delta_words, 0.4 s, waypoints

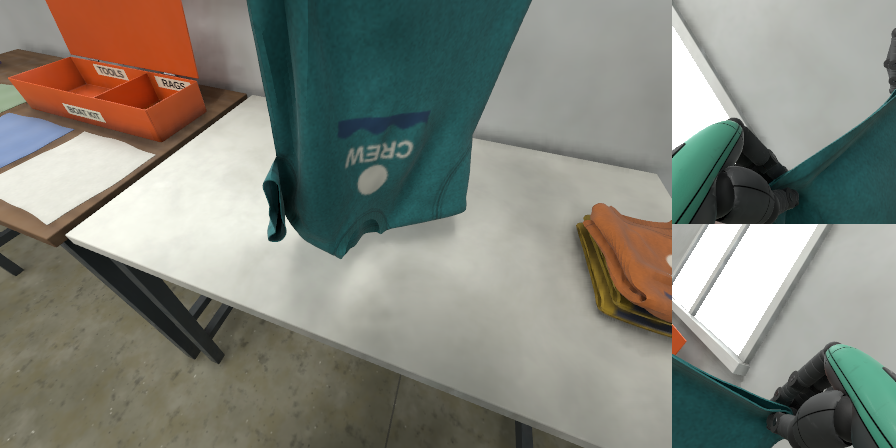R 207 -33 369, -42 70 58, -28 -71 65, 0, tips 16 39 125, 22 53 126, 4 48 126, -13 47 121, -27 49 110. L -28 -32 279, 30 70 64, -17 70 -69, 0, tips 13 -41 125, 17 -53 126, 3 -49 126, -13 -47 122, -28 -49 109. Base. Head -4 36. Camera 423, 1 74 67, 100 -1 0

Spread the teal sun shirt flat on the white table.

R right 0t501525489i498484494m501495497l500501500 L right 1 up 1 tipaway 0t504474489i502516494m501508496r500500500l500499500 B500499500 E499503
